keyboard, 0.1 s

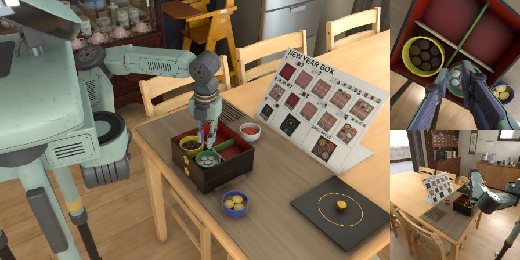R 13 662 836, 0 100 0, 91 0 -41, 21. Base. Camera 1523, -2 60 80, 100 3 0

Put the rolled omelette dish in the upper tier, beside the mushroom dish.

> d9 s25 e10
